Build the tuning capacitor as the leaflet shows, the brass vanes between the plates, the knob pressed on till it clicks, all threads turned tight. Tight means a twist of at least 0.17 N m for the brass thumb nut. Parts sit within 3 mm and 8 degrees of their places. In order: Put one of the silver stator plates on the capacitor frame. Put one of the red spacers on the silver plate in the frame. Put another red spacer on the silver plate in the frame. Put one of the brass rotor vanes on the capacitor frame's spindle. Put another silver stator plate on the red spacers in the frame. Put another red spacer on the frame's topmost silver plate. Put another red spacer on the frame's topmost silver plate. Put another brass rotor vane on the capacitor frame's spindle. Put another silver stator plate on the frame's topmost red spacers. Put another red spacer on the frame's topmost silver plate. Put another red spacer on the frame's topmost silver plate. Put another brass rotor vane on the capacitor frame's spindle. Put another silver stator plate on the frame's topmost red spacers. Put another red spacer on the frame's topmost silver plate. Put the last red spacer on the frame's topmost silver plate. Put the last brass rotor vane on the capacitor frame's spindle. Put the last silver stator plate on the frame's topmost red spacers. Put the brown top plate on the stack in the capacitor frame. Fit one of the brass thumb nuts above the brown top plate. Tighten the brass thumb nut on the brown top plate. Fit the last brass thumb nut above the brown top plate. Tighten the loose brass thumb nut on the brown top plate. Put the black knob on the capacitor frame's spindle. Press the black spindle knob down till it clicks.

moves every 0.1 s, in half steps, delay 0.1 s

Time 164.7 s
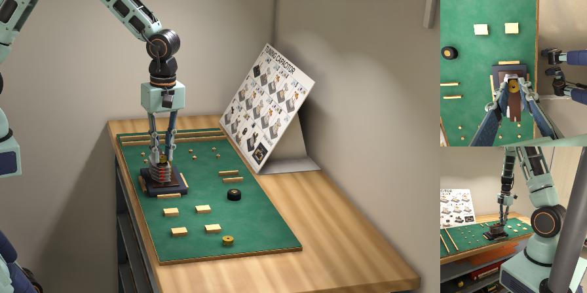C523 R473684676500600500404500474023e405564698

R502500501498608499500
R502500501498608499500
R502500501498606499500
R502500501498608499500e502522544
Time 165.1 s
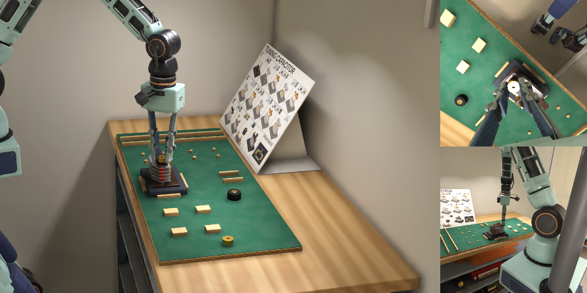C523 R473684676499600500414500552023e405567705

R502500501498608499500
R502498501499610498500
R502498501499608498500
R502498501498606499500
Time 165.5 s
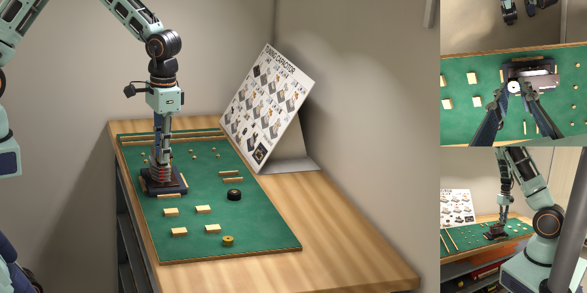C523 R473684676500600500478500598023e406572714

R502498499498600499500
R502498499498564499500
R502498499498522499500
hold
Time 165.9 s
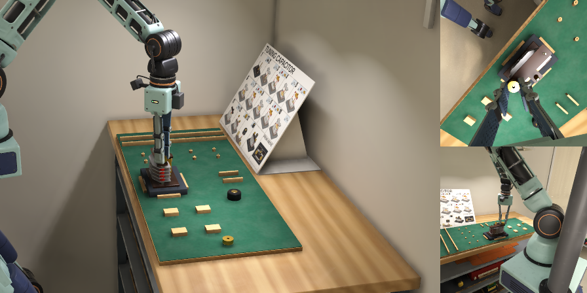C523 R473684676500600500535500594023e407575719

hold
R502498499498500499510
hold
hold
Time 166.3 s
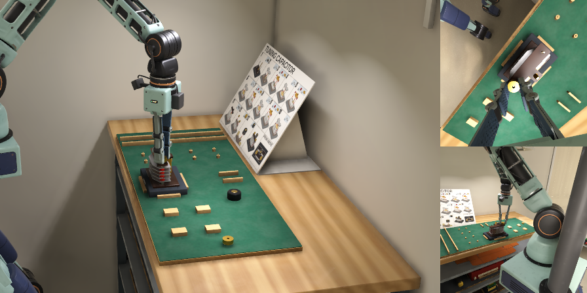C523 R473684676500600500536500593026e407575719

hold
R500502500500490500500
R500502500500454500500
R498500499500416500500
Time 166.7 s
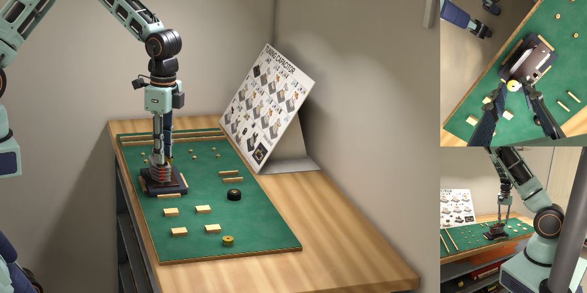C523 R473684676500600500529500596033e407574718

R498500499500396500500
R500500500500390500500
R500500500499392502500
R500498500501394502500e499482466
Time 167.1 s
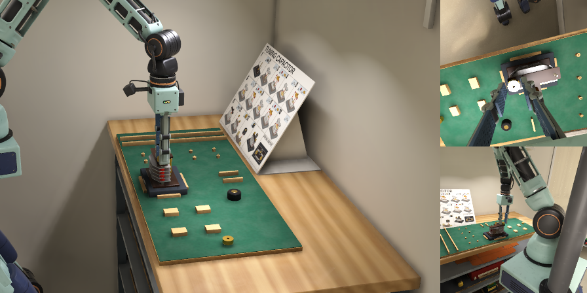C523 R473684676500600499455501589033e405569709

R500498500502392501500
R500500500502392501500
R500500500500394500500
R500500500500394500500
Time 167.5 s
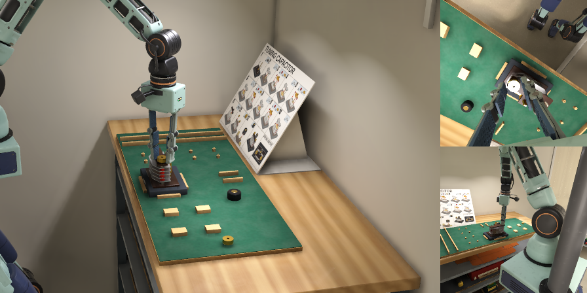C523 R473684676500600500404500529033e405565702

R500500500500392500500
R500500500502390501500
R499500502502394501500
R500500500500394500500
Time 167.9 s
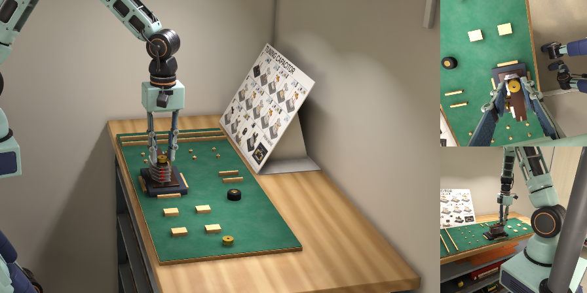C523 R473684676500600500413500451033e404562694

R500500500500392500500
R500500500499392502500
R500500500499392502500
R500500500502392501500
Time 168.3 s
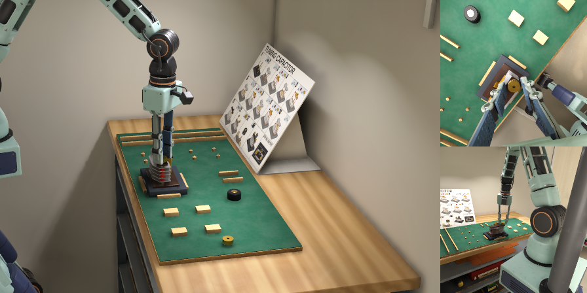C523 R473684676500600499475499403033e404561688

R500500500502392501500
R500500500500392500500
R499500502500392500500
R500500500502392501500
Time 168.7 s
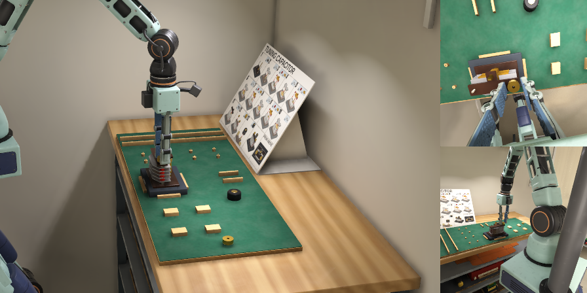C523 R473684676500600499553499415033e404560683

R500500500502392501500
R500500500500394500500e500500485
R500500500500392500500
R500500500500392500500
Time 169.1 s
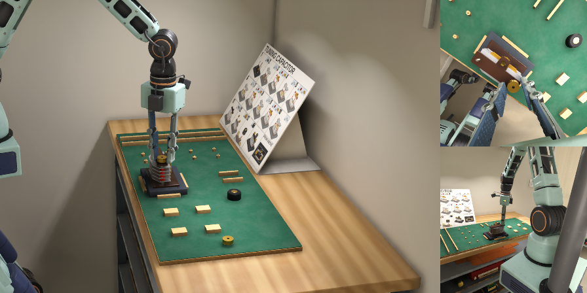C523 R473684676500600500598500479033e404560678

R501498498500390500500
R500498500500392500500
R499500502500392500500
R499502502502392501500
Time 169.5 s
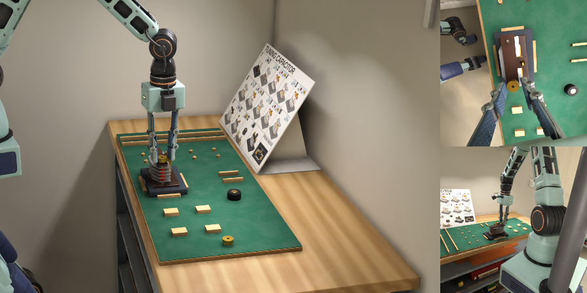C523 R473684676500600499577500564033e404560674

R500500500502390501500
R501500498500398500500
R500500500500438500500
R500500500500476500500
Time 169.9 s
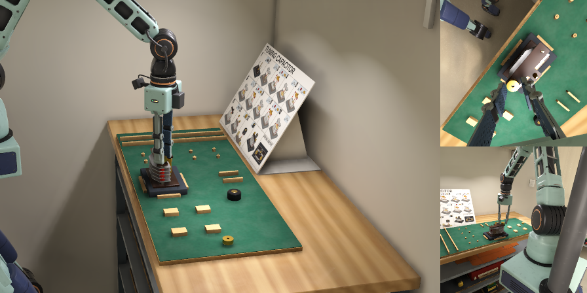C523 R473684676500600500521500598033e404561669

R500500500
R500500500500502500485
hold
hold
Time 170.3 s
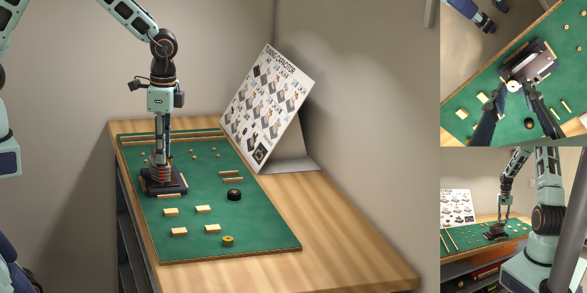C523 R473684676500600500518500598027e404561669

R499500502
hold
R499500502500500500492
R499500502500506500500
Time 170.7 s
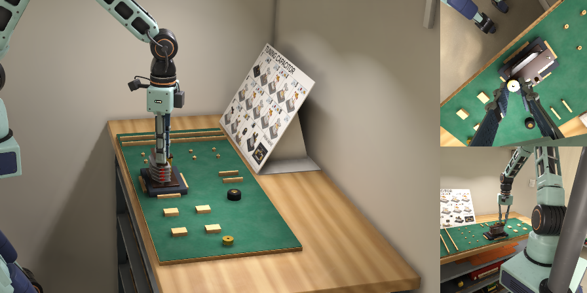C523 R473684676500600499518501598024e404561669

R499500502500544500500
R499500502500586500500
R499500502500604500500
R499500502500608500500
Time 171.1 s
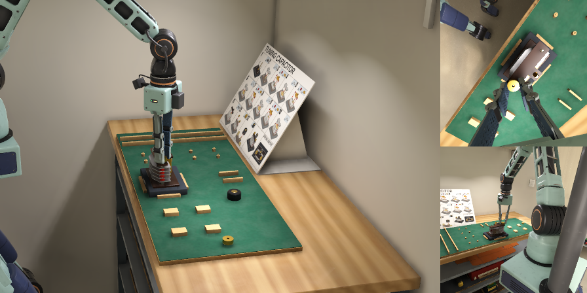C523 R473684676500600500556500583024e404560672

R499500502500610500500
R501500502500610500500
R501500504498610499500
R501500504498606499500
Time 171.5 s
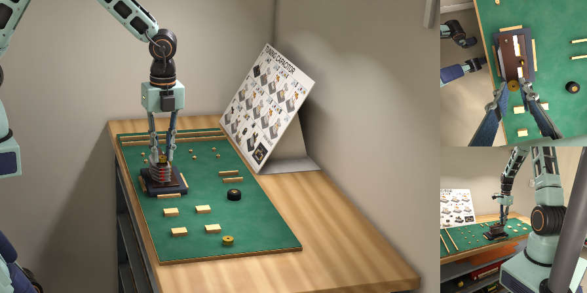C523 R473684676500600500599500517024e404560677

R501500502500610500500
R501500502500608500500e502502530
R501500502500608500500
R503500503500610500500
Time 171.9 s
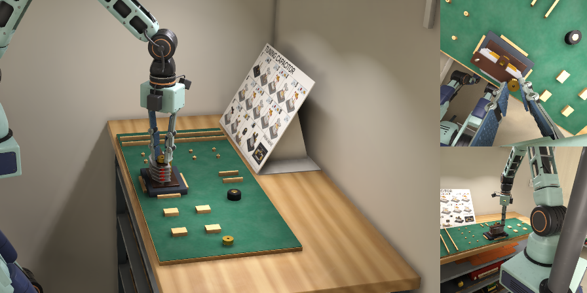C523 R473684676500600499580500440024e404560682

R503500503501608498500
R503500503499608498500
R504500501498610499500
R504500501500610500500
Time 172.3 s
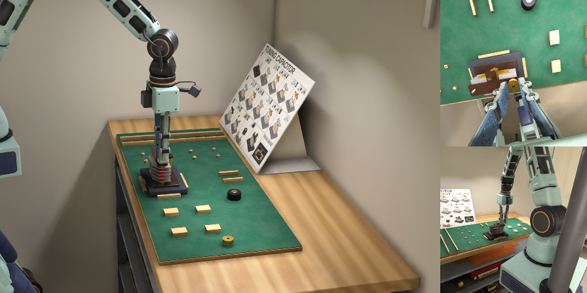C523 R473684676500600499513499401024e404561688

R502500501501610498504
R502500501499610498500
R500500500498608499500
R500500500500608500500
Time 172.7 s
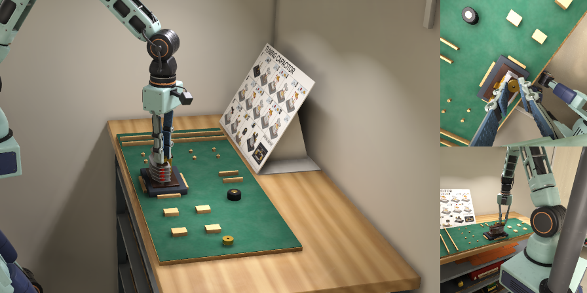C523 R473684676500600500436500423023e404562693

R500500500500608500500
R501500502498608499500
R501500502498608499500e503514540
R502500501498608499500
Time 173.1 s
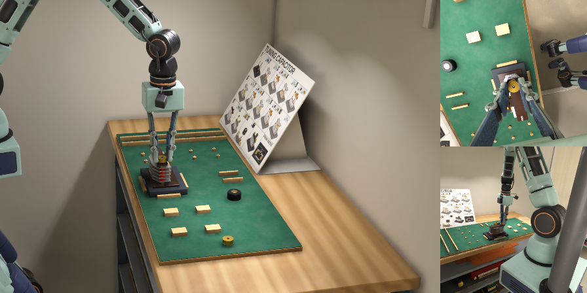C523 R473684676500600500400500493023e405564700

R502500501500608500500
R502500501500608500500
R502500501498608499500
R502500501498608499500
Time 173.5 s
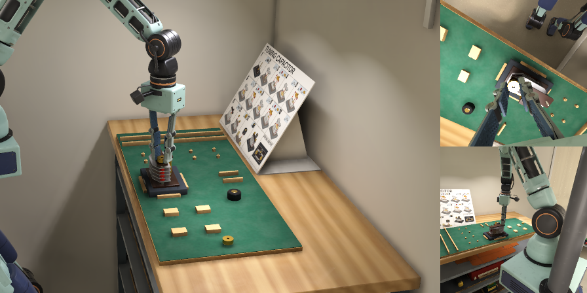C523 R473684676499600500426499567023e406568708

R502500501498606499500
R502500501499610498500
R502500501499608498500
R502500499498600499500
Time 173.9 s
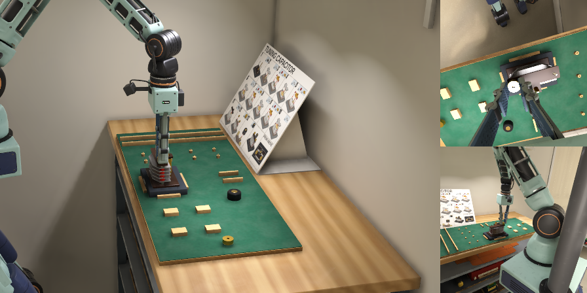C523 R473684676500600500497500600023e406573716

R504500499498562499500e506524533
R502498499498524499500
hold
hold
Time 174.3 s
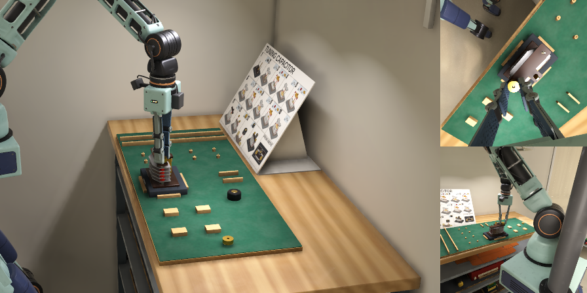C523 R473684676500600500535500594023e407576720

R502498499498498499510
hold
hold
hold
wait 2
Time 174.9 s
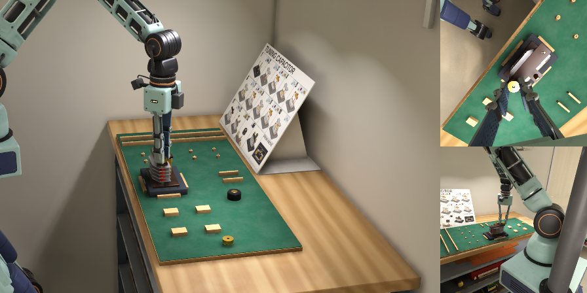C523 R473684676500600500535500594028e407576720

hold
R500502500
R500502500500492500500
R500500500500456500500
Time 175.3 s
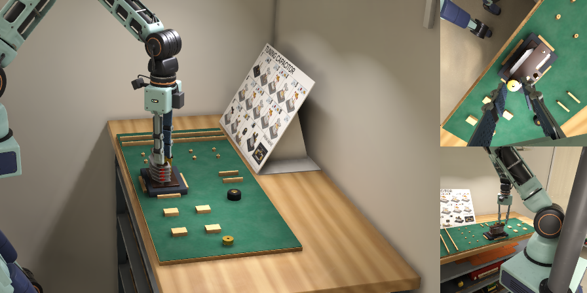C523 R473684676500600499533500595033e407576720

R498500499500416500500
R498500499501396502500
R500500500501392502500
R502500501500394500500
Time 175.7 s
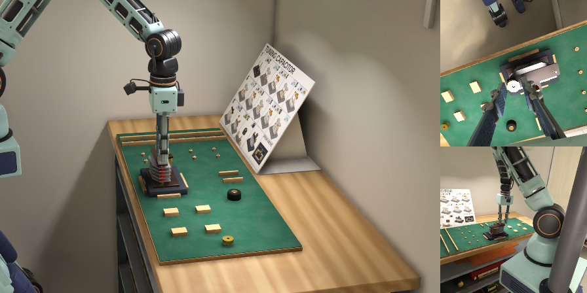C523 R473684676499600500464500593033e406570712

R500500500500392500500
R500498500502392501500
R500498500502394501500
R500500500500392500500
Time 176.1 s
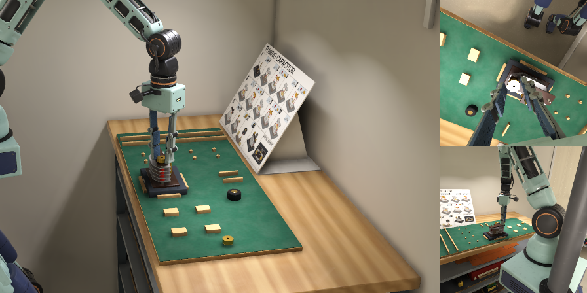C523 R473684676500600500408500539033e405566703

R500500500500392500500
R500500500502394501500
R500500500502394501500
R500500500500392500500
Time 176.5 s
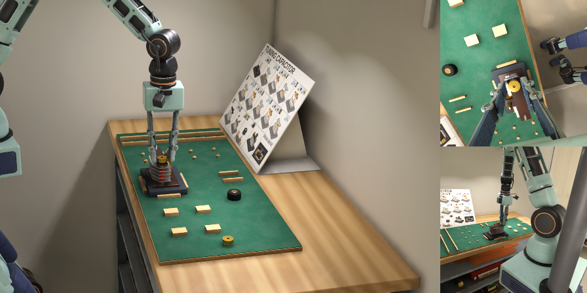C523 R473684676500600500408500461033e405563696

R500500500500392500500
R500500500501392502500
R500500500501392502500
R500500500500394500500
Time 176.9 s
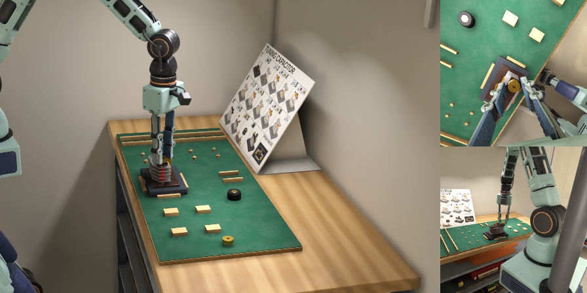C523 R473684676499600499465499406033e405562689

R499500502500394500500
R500500500502394501500
R500500500502394501500e498498483
R500500500500392500500
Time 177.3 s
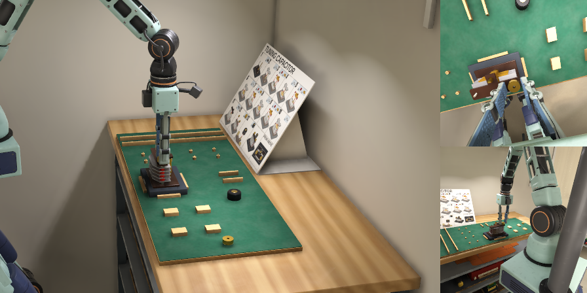C523 R473684676500600500542500409033e404561684

R499500502500390500500
R500500500500394500500
R501500498500402500500
R500500500500438500500
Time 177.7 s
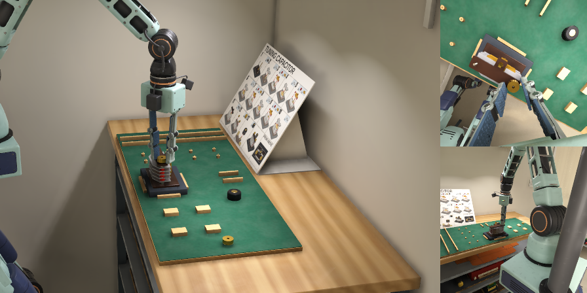C523 R473684676500600499594500467033e404560680

hold
hold
R498500499500500500485
hold
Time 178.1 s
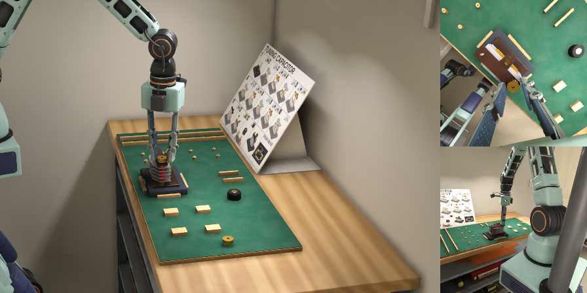C523 R473684676500600499597500476032e404560679

R500500500
hold
hold
R502500501500500500493
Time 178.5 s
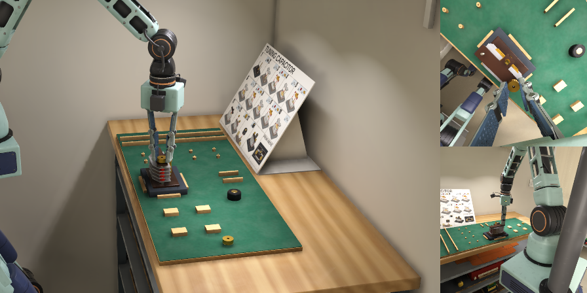C523 R473684676500600499597500476023e404560679

R502500501500508500504
R502500501500546500500
R502500501500586500500
R502500501500604500500
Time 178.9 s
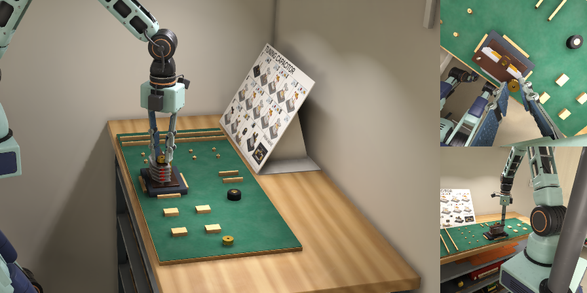C523 R473684676500600499584500446023e404560681

R500500500500606500500
R500500500500606500500
R500500500498608499500
R500500500498608499500
